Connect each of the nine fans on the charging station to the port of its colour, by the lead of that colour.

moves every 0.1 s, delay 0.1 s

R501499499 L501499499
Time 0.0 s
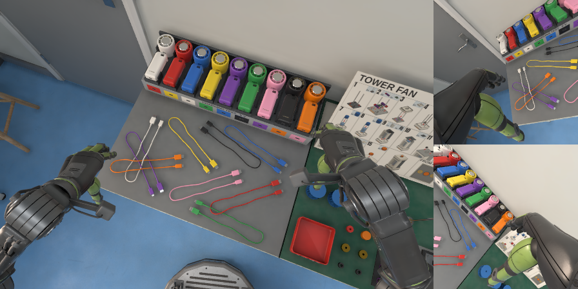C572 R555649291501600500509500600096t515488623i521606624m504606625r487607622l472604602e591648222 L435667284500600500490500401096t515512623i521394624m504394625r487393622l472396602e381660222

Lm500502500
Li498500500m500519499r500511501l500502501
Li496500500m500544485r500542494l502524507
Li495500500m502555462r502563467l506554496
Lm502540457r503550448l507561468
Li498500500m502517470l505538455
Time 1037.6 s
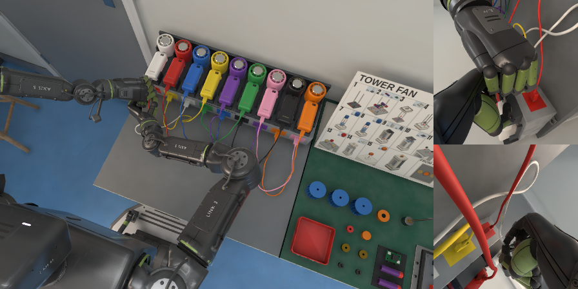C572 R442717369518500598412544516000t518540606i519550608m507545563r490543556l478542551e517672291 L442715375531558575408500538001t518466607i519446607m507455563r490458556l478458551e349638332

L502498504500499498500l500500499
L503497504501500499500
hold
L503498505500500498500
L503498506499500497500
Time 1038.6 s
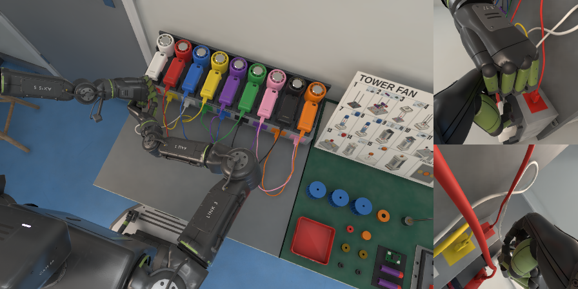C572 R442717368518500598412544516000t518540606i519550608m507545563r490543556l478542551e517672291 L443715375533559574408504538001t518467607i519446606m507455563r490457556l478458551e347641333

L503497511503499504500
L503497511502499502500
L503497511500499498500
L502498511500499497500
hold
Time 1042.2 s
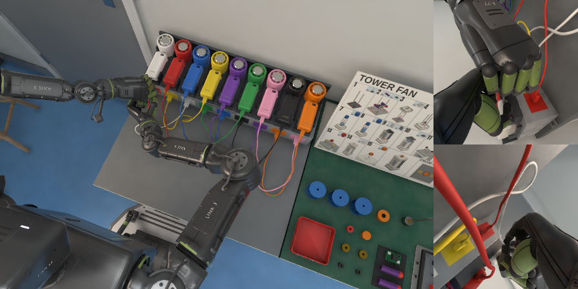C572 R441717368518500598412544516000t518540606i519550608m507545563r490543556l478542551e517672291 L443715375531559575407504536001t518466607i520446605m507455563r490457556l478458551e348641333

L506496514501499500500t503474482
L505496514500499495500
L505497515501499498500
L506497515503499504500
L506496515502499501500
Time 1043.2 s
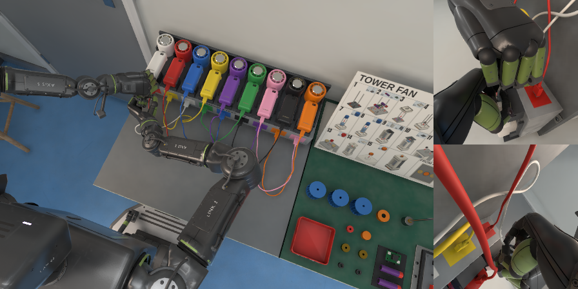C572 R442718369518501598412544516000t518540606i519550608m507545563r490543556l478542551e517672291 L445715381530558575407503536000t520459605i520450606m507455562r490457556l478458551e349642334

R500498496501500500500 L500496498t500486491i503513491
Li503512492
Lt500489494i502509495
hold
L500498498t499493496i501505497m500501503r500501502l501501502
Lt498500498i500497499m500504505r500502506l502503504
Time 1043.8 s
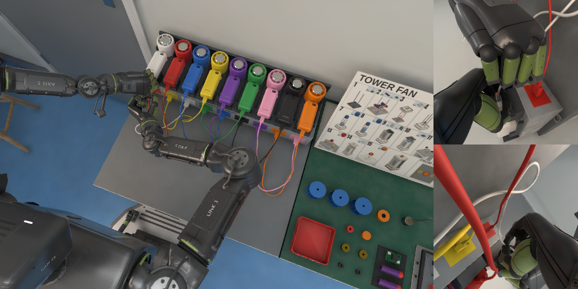C572 R442717369518500598412544516000t518540606i519550608m507545563r490543556l478542551e517672291 L444714380530558576407503535000t520459606i519450607m507454562r489456555l478458550e349642333

Lt498504500i499492501m500502510r501503508l501502505
Lt498505501m500500507r500501505l501502506
L501499498m500499505l500501505
Lt499503500m499500504r500500502
Lt499502500m499499504r500500502
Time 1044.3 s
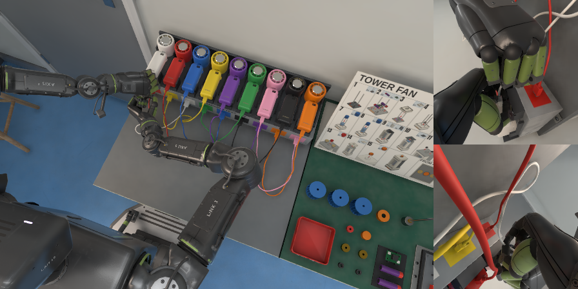C572 R442717369518500598412544516000t518540606i519550608m507545563r490543556l478542551e517672290 L444714380530558576406503535000t518464607i518442608m507457572r490459563l479461558e349642333

Lt499504500i500498500m500499503r500500502
Lt499503500m500500501r500500502
L500499498t499504499i499497499
L500499497i499498500r500501501
Li499497500
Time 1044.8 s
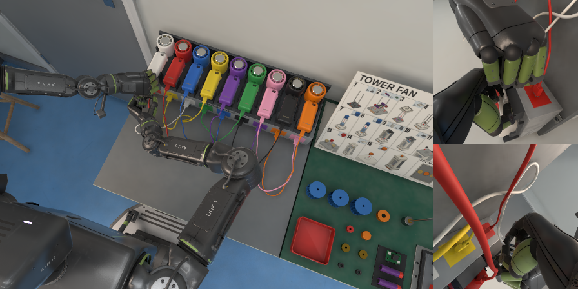C572 R442717369518500598412544516000t518540606i519550608m507545563r490543556l478542551e517672290 L444714380530558576407503535005t517469607i518440608m506457575r490459566l478461559e349642333

L500499498t501500500
Lt501501501i500497500
hold
L500499498t500503500i500497500
hold
hold
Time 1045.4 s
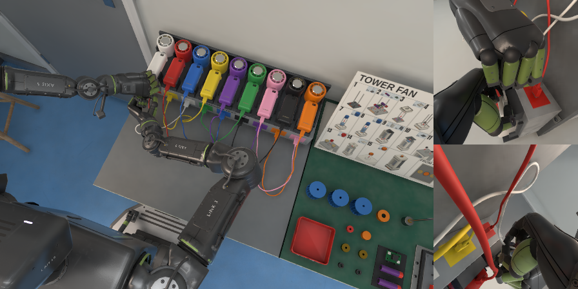C572 R442717369518500598412544516000t518540606i519550608m507545563r490543556l478542551e517672290 L444714379530558576406503535012t518472606i518434608m506457575r490460566l479461559e348641333

L501499499
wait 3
L500499497t500498500i500502499
Lt500493498i501507497m500500497r500500498l500500498
L499498497t500497499i500502499m500500499r500499500l501500500
L499498497t500492497i501507497m500500498r500500498l501500499
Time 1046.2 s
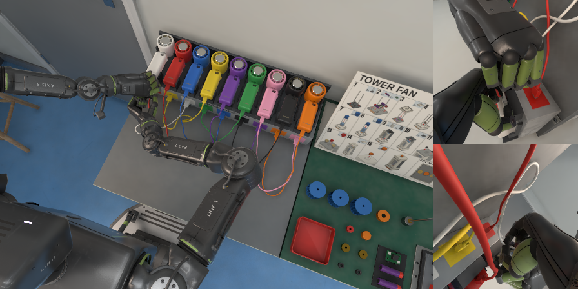C572 R442717369518500598412544516000t518540606i519550608m507545563r490543556l478542551e517672290 L444714379530558576407503535007t518469605i518438606m506457573r490460565l478461558e348641333

Lt501488495i502511495m500500497r500500497l501499498
Lt502483492i503516492r500500497l501500497
Lt502484492i503515492m500500497r500500497
Lt502482490i503517490m500500497r500500497l500500498
Lt502482489i503518489m500500497l500500498
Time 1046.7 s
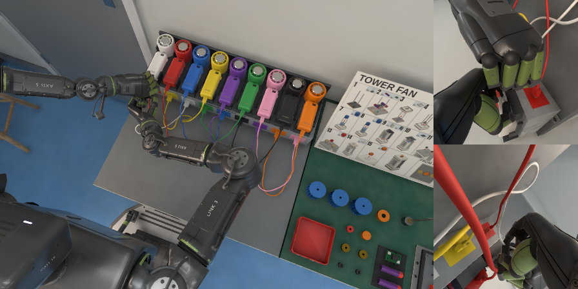C572 R442717369518500598412544516000t518540606i519550608m507545563r490543556l478542551e517672290 L443714378530558576406503535001t518465605i519440606m506457569r490460562l479461556e348641333

Lt502481488m500500497r500500497l500500498
Lm500500497l500499498
Lm500500497r500499497l500499498
hold
Lm500499498l500499499
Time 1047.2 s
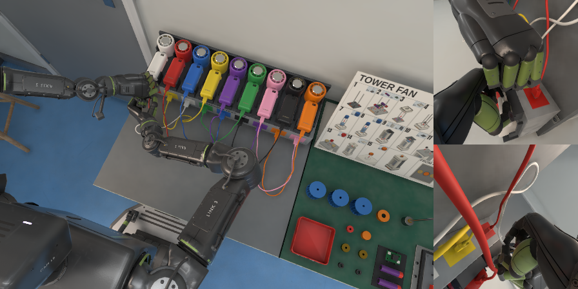C572 R442717369518500598412544516000t518540606i519550608m507545563r490543556l478542551e517672290 L443714378530558576407503535001t518464606i518440607m506457563r490459557l479460552e348641333

Lr499499499l500499499
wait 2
L502500501t502480486i504520487m500499500r500498499
L503500503t502479486
L503500504501500501500
R501499500 L503500505l500499500
L503500507500499499500
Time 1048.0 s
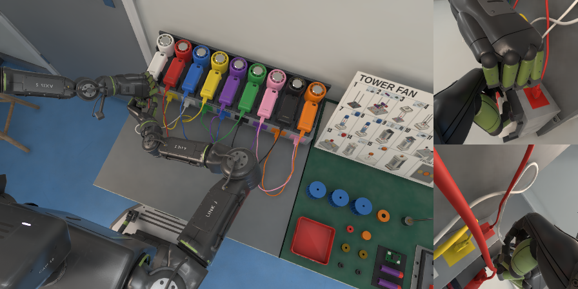C572 R442717368518500598412544516000t518540606i519550608m507545563r490543556l478542551e517672290 L444714378530558576407502536002t518465606i519441607m506455563r490457556l478459551e349641333

L503500508499499498500
hold
L502500506501500501500
hold
hold
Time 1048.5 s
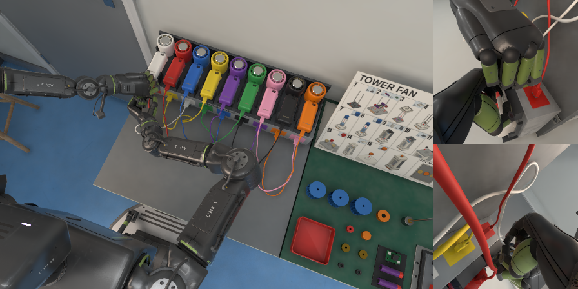C572 R442717368518500598412544516000t518540606i519550608m507545563r490543556l478542551e517672290 L444714379531558575407503536002t518465605i519441607m506455563r490457556l478458551e348642333

L502500502
L502500499
L501500496
L501500494
hold
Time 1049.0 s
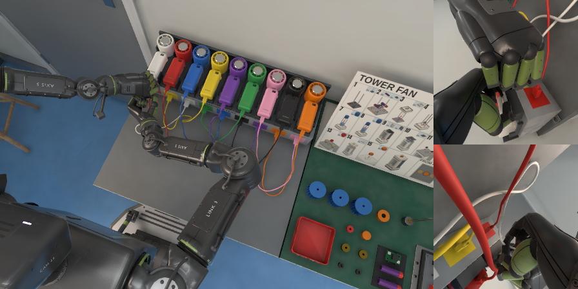C572 R442718369518500598412544516000t518540606i519550608m507545563r490543556l478542551e517672291 L444714379530558576406503535002t518465606i519441607m506455563r490457556l478458551e348641333

L501500495
hold
hold
hold
L502500499
L503500502
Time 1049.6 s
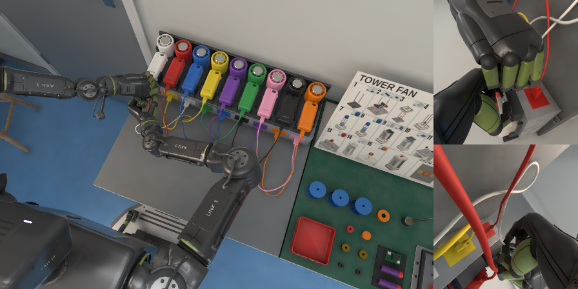C572 R442717369518500598412544516000t518540606i519550608m507545563r490543556l478542551e517672290 L444714379530558576406503535002t518465606i519441607m506455563r490457556l478458551e348641333

L503500503
hold
L502500501
L502500499t502483489i503516490
Lt501494497i501506497
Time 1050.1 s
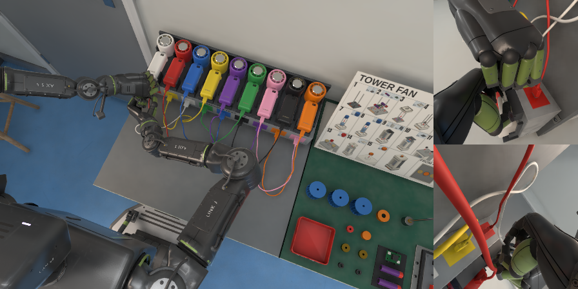C572 R442717369518500598412544516000t518540606i519550608m507545563r490543556l478542551e517672290 L444714379530558576406503535002t518465606i519441607m506455563r490457556l478458551e349642333

Lt500501500i500499500
Lt500503500i500496500
Lt500505502i499494501
Lt500509502i499492501m500501505r500502503l501502503
Lt499508501m500501506r500501503l500501503
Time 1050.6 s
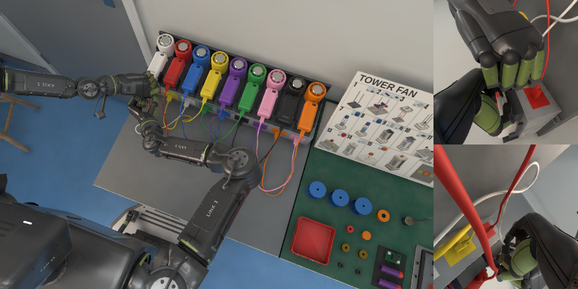C572 R442717369518500598412544516000t518540606i519550608m507545563r490543556l478542551e517672290 L444715379530558576407503535008t518470607i518437608m506455563r490457556l478458551e349642333

Lt499503499i499497500m500500506r500502506l500501504
L499497498m500500506r500501504l500501502
L498493495500499501500m500501505l501502504
L497488491499499501500m500501504r500500502
L496482488499500502500r500500502l501501503
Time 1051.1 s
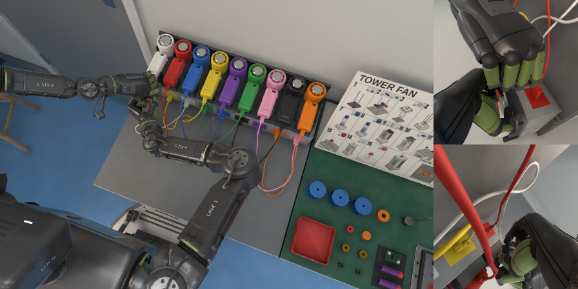C572 R442717369518500598412544516000t518540606i519550608m507545563r490543556l478542551e517672291 L444713378529558576406502535015t517474607i517433608m506457573r490459562l478461557e349638332

Rt500505498 L494480487499500502500r500500502
Rt500503499i500498498m500500502r500499502l500499501 L493479487498500502500r500500502
Rt500499500i500504499m500499504r500499503l500499503 L491479488498500502500l500500501
Rt500492501i499511500m500499509r500498508l501497506 L489478489498499502500
R500499497t500490502i498512500m500499506r500499505l501498507 L488480489497498501500e486486487
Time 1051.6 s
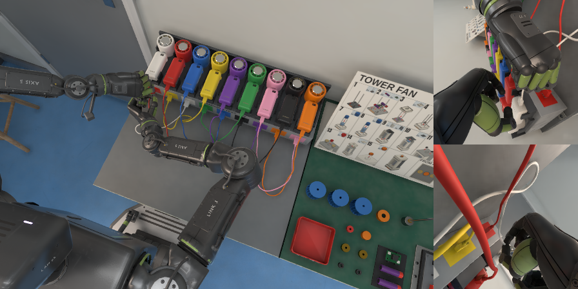C572 R442717369518500598412544516000t517539606i519553608m507544566r490542558l478541553e517672290 L439702372527562574406500534014t517474606i517432608m506457574r490459565l479461559e346625325

R498498489t500492501i498510500 L488481489497498501500e481494488
R497497481t500497500i499503500m500500502r500500502l501500502 L487481489497497501500r500501501e481495487
R495494474499500501500l501500501e504495498 L485481490497496501500e482494486
R495490470498500501500m500500503r500500502e504491499 L485483491498496501500e483495487
R494485466496499501500i500499500r500500502e504487499 L491490493498498501500e490498492
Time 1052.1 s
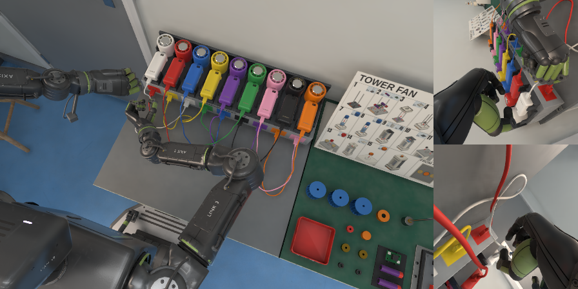C572 R440716360518501598411544515007t517531607i518563608m507544572r490541564l479539559e518670290 L431692366522566572404501529014t517474606i517432608m506457574r490460566l478461560e335622317

R493483467495499501500e504484499 L498497497499499501500
R496488479
hold
hold
hold
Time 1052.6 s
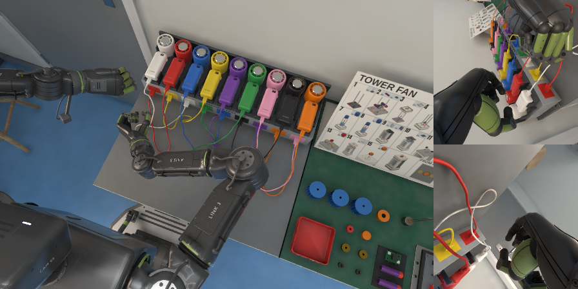C572 R438711349517506598411544512007t517531607i518563608m507543574r490541566l479539559e520666289 L430691366521567571404500528014t517474606i517432608m506457574r490460566l478461560e334622317

hold
hold
R502492490500497502500
R505483482499493505500
R514473478498489508500
R523466478496486511500 L500501498i500501500
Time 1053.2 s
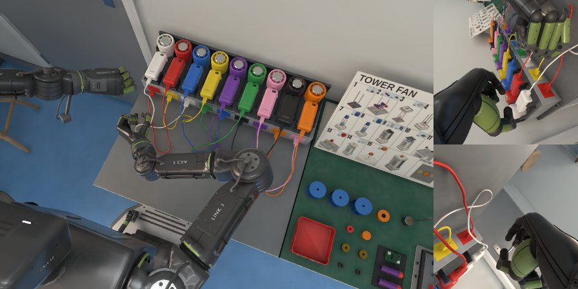C572 R439706344509508599408539505007t517531607i518563608m507543574r490541566l479539559e529662283 L430691366521567571404500528014t517474606i517432608m506457574r490460566l478461560e334622317

R533463482493485514500 L495513500502501500500t500497499i500504499m500500499r500500499l500499499
R542465488490486515500 L490526503505502499500t500497500i500502500m500500501r500499500l500499500
R549472493485489512500 L489532505506503498500t501494498i501506497m500500499r500499499l501500499
R552478497480493508500 L492533505506503498500t500497500i500502500m500500501r500500501l501500501
R552484500477498505500e498441466 L498532505506503498500t501495498i501506498m500500499r500500499l500500499
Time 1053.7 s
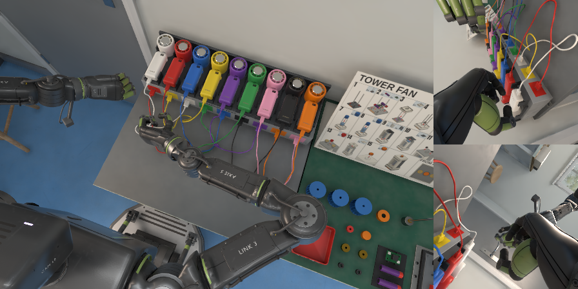C572 R460690337482527595404515478007t517531607i518563608m507543574r490541566l479539559e548644252 L426703367524562575405500531008t517470605i518437606m506457573r490459566l479461559e326641321

R553490502475501502500 L503532506506502498500t500499501i500501501m500499501r500501500l500500501
R557496502473501499500e485456489 L506531507506502498500t500498499i500503499m500499500r500500499l500500499
R559498504473501497500e488474498 L508529508506502498500t500501501i500499501m500500501r500500501l500500501
R560501504473501496500e493492508 L511525506505501498500t500501501i500499501
R560504505473501495500e496505517 L514521502504500498500
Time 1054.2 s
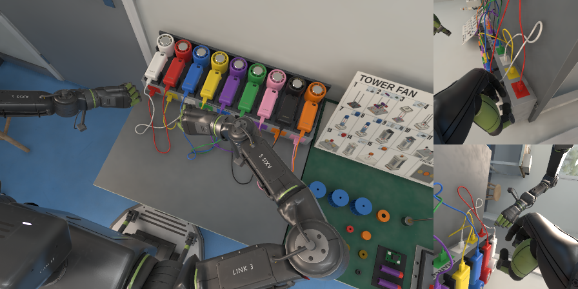C572 R486688337481564575404503473007t517531607i518563608m507543574r490541566l479539559e543627245 L429718371529553580406500534004t518467605i518440607m506456574r490460566l479461559e326660324

R559508506473499493500e496514528 L515515499
R559512506473497492500e494522537 L515511498502501499500
R553512506476497493500e491526541 L512506498
R547512506479497493500e487530543 L510504497
R537510504483498494500e484527540 L508500497
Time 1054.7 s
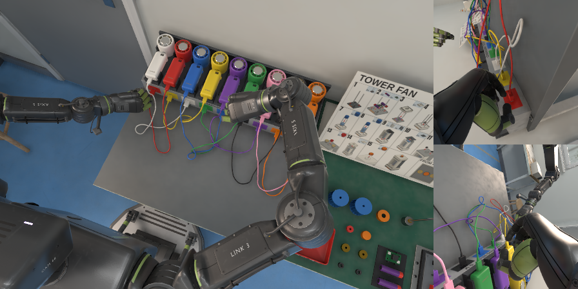C572 R521695339489594532405499469007t517531607i518563608m507543574r490541566l479539559e539639265 L437727372531549582406500535005t518468606i518438608m506457574r490460566l478461560e332672328

R528509502487498495500e482523534 L508500497
R516505501493499497500e486513524 L507500497
R506501500497500498500e492505512 L506499497
R501499500 L504499497
Lr499500500
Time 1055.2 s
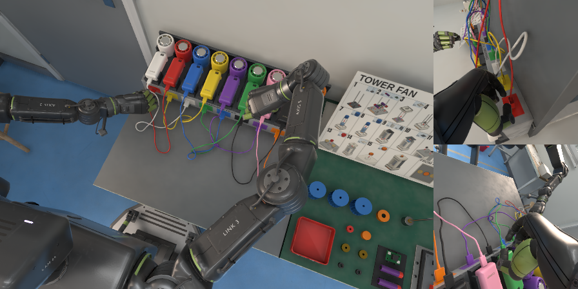C572 R531698340494598516406500466007t517531607i518563608m507543574r490541566l479539559e534645274 L441727371531548582406501535005t518468606i518438608m506457574r490460566l478461560e335673329

hold
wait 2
Lr500499500
R498499498 L499499500
Lr501499500
L499499500
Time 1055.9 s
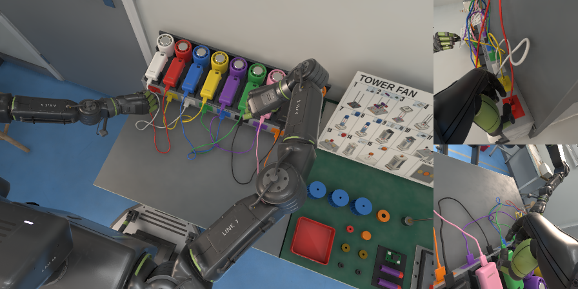C572 R531698340494599516406500467007t517531607i518563608m507543574r490541566l479539559e534644274 L441727371531549582406500535005t518468606i518438608m506457574r490460566l478461560e335673329

hold
hold
L501503501
L502507503499499500500
L501506503r500501500
L501503502499500500500t500499500
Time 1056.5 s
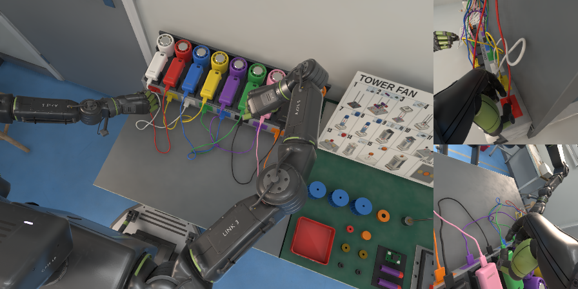C572 R531698340494598516406500467007t517531607i518563608m507543574r490541566l479539559e534644274 L441729372530549582406501535005t518468606i518438608m506457574r490459566l478461560e336675329

L501502501t500497499i500503499m500500499r500500499l501500499
L501501501t500499500i500501500m500499500r499500500l501500500
L501500501t500497499i500503499m500500499r500500499l500500499
Lt500501501i500499501m500500501r500500501l500500501
hold
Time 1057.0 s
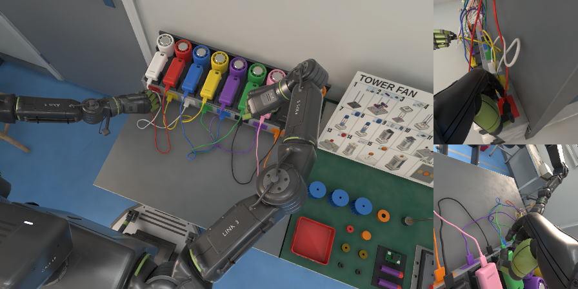C572 R531698340494598516406500467007t517531607i518563608m507543574r490541566l479539559e534644274 L442730373531549581406501535002t518465606i518440607m506457574r490460565l479461559e336675330

Lt500497501i501504501l500500501
Li500505500
Lt500496500i500505500
Lt500497500i501505500
Li501503500
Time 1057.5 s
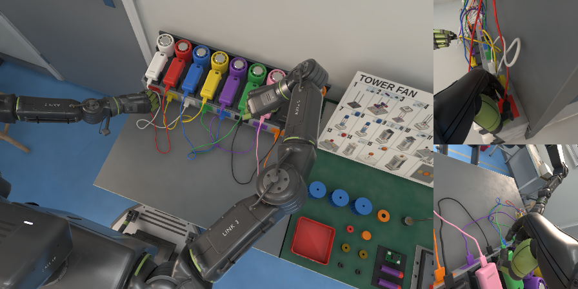C572 R531698340494598516406500467007t517531607i518563608m507543574r490541566l479539559e534644274 L442730373531549581406501535000t518463607i519444608m506457575r490460566l478461560e336675330

Lt500501499i500503499
Lt500495496i501508495m500500498r500500498l501500498
Lt501490494i502512493m500500497r500500497
Lt502488493i503513492m500500497r500500497l501500497
Lm500500497r500500497
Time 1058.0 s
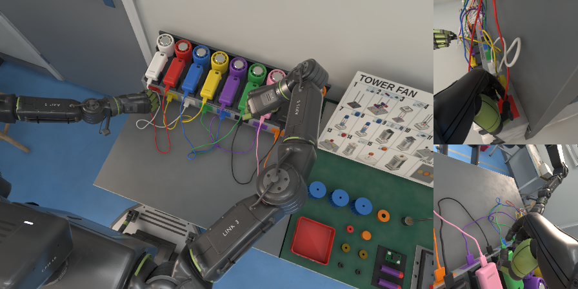C572 R531698340494598516406500467007t517531607i518563608m507543574r490541566l479539559e534644274 L442730373531550581406501535000t518463606i519446609m506457572r490460564l479461558e336675330

Lm500500497r500500497l501500497
Lm500500497r500500497
Lm500500497r500500497l500500498
Lt502487492m500500497r500500497l500500498
L500499502t502486492i503514491m500500497l500500498
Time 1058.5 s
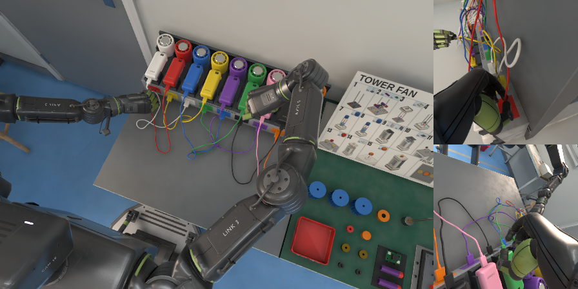C572 R531698340494598516406500467007t517531607i518563608m507543574r490541566l479539559e534644274 L442730373531550581406501535000t518463607i519446609m507457567r490460559l479461554e336675330

L500499504m500500497r500499498l500499498
L500499506500500501500m500500497
L500499509m500499498l500499499
L500499511500499500500r499499499l500499499
L500499511500499498500
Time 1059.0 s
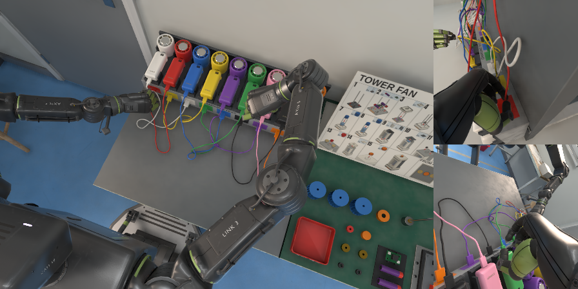C572 R531698340494598516406500467007t517531607i518563608m507543574r490541566l479539559e534645274 L442730374531550581406500535000t518463606i519446608m507456563r490459557l479460552e337674330

L500499511501499499500
L500499512501499502500m500499499r500499499l500499499
L500499513
L500499514501499500500
hold
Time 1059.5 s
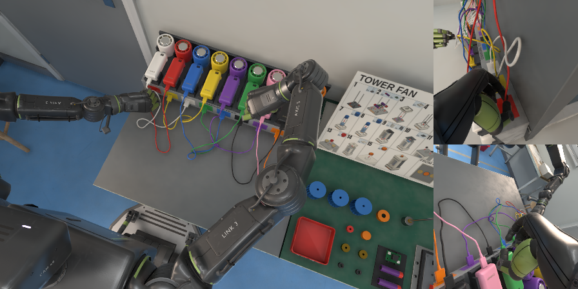C572 R531698339494598516406500467007t517531607i518563608m507543574r490541566l479539559e534645274 L442730374531550581407500536000t518464606i519446608m507455562r490458556l478458551e338674331

L500499514500498499500
hold
hold
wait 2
L499499509
L499499504
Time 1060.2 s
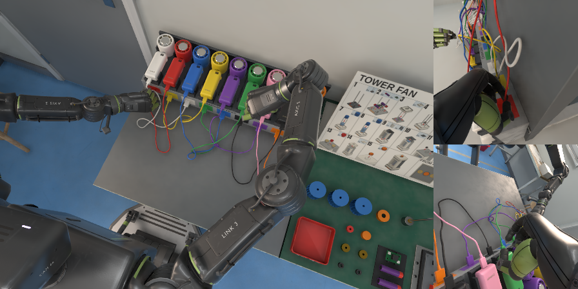C572 R531698339494598517406500467007t517531607i518563608m507543574r490541566l479539559e534645274 L442730374531550580407501536000t518464606i519446608m507455562r490458556l478458551e337675330

L499499501
L499499498
L498499497
L499499497
L499499497
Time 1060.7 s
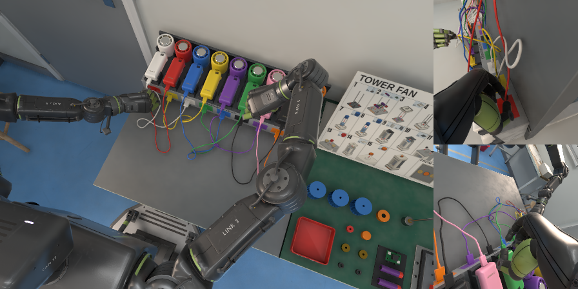C572 R531698340494599516406500467007t517531607i518563608m507543574r490541566l479539559e534644274 L442730373530550581406501535000t518463607i519447609m507455562r490458556l478458551e337675330

hold
hold
L499499500
L500499503
L500499505
L500499507
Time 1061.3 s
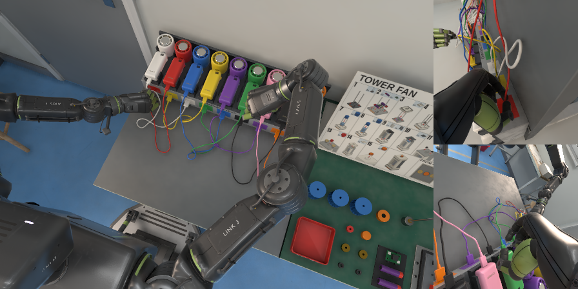C572 R531698340494598516406500467007t517531607i518563608m507543574r490541566l479539559e534644274 L442730373531550581406501535000t518463607i519446609m507455562r490458556l478458551e337675330

L499499504
L499499501r500499500
L499499500t501490494i502509493m500501503r500500501l500501501
Lt500498498i500499497m500501506r500501503l501501503
Lt499504500i499492499m500501509r500502508l501503506
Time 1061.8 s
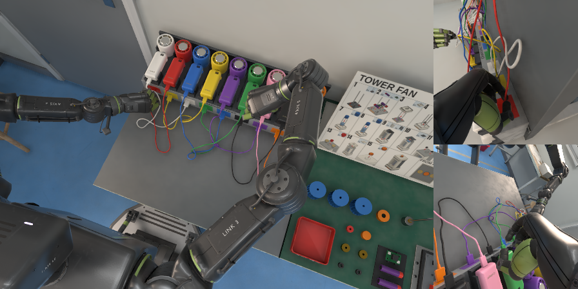C572 R531698340494599516406500467007t517531607i518563608m507543574r490541566l479539559e534645274 L442730373530550581406501535000t518463606i519446609m507455564r490458557l478459552e337675330

Lt499506501i499492500m500501505r500501505l501502507
Li499493501m500500502l500501506
Lt500502500m500500502r500500502l500500505
Lt500501500r500501503
L499498499r500500502
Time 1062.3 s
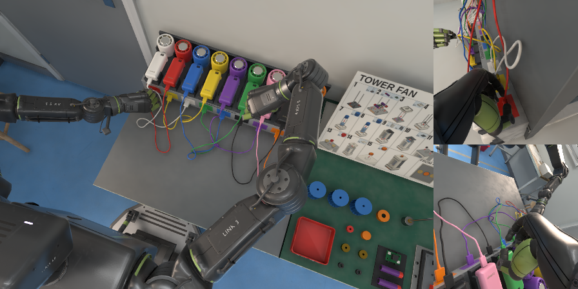C572 R531698340494598516406500467007t517531607i518563608m507543574r490541566l479539559e534644274 L442730373530550581406501535006t517468606i518437608m507456571r490459564l479461560e337675330

L497494495501500500500i500501500m500500502r500500502
L494489490r500500501
L486483487t500499500
L479479485499500500500l500500499
L482479480497500501500l500500498
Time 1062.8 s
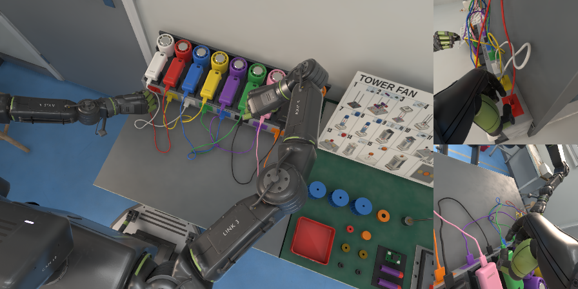C572 R531698340494599516406500467007t517531607i518563608m507543574r490541566l479539559e534644274 L438725370530549582406500534006t517468607i518438608m507457574r490460566l479461562e330670327

L489480476496500501500
L494483476497500501500e493479497
Re499501501 L496486478497500502500e496482498
L500489480497500502500e501488500
L506492481497500501500
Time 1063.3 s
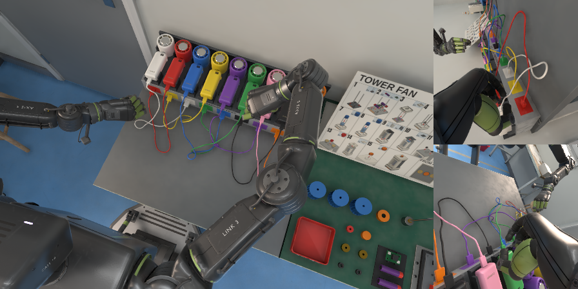C572 R531698340494598516406500467007t517531607i518563608m507543574r490541566l479539559e534644274 L433716359529554579406500535005t517468607i518438608m507457574r490460566l478461560e326661324

L514493481497500501500
L521494481
L528495481499500500500
L530497482498500500500
L519497489
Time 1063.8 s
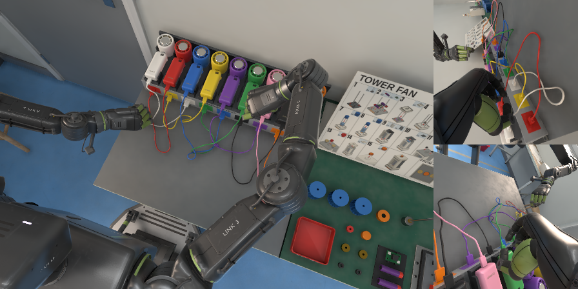C572 R531698340494599516406500467007t517531607i518563608m507543574r490541566l479539559e534644274 L443713347528558576406501535005t517468607i518438608m507457574r490460566l478461560e338660332

L506498496
hold
hold
hold
L501506510i500501500e503499501
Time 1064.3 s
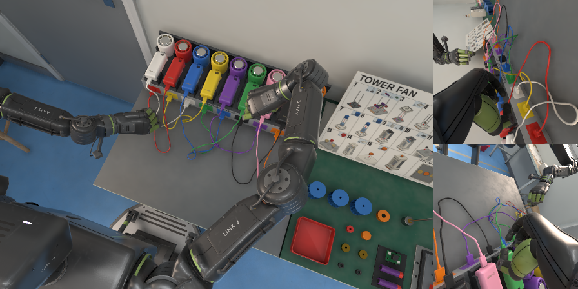C572 R531698340494598516406500467007t517531607i518563608m507543574r490541566l479539559e534644274 L446713346528559576406501535005t517468607i518438608m507457574r490460566l478461560e340660333

L502513521501500500500e503502502
L503514523e502509502
L504513520501501500500e505509503
L506513517501501500500
L509511516502500499500
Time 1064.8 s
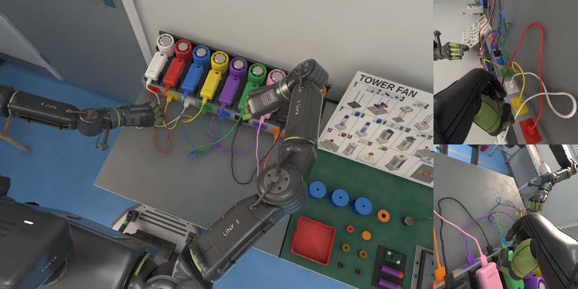C572 R531698340494599516406500467007t517531607i518563608m507543574r490541566l479539559e534645274 L449720356529558576406500535005t517467607i518439608m507457574r490460566l478461560e342663334

L510511514
L510510511
L509507509501500500500
L508505506
L508504504
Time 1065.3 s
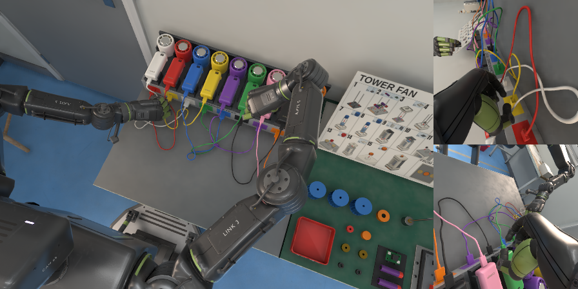C572 R531698340494598516406500467007t517531607i518563608m507543574r490541566l479539559e534644274 L454726363529556577406500535005t517467607i518439608m507457574r490460566l478461560e348668336

L507503502
L504501502
hold
hold
hold
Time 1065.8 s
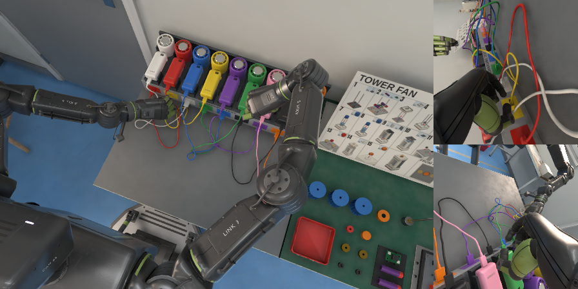C572 R531698340494598516406500467007t517531607i518563608m507543574r490541566l479539559e534645274 L457727364529556577406500535005t517468607i518439608m507457574r490460566l478461560e350669336

L500504502
L502508504500500499500
L502507504
L501504503i500501500
L501503502t500499500
